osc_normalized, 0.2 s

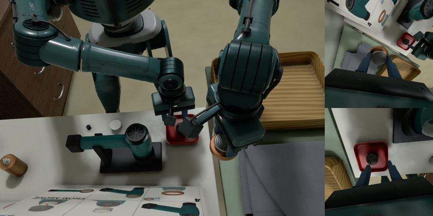R 417 122 53, 0 0 -100, 0 -100 0, 46. L 606 198 255, -1 0 -100, -99 -14 1, 43. Base. Camera 812 80 710, -56 1 -83, 16 98 -9

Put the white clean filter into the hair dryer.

[-0.141, -0.191, 0.065, 0.000, 0.000, 0.000, 0.16, 0.000, 0.000, 0.000, 0.000, 0.000, 0.000, 0.39, 0.000, 0.000, 0.000]
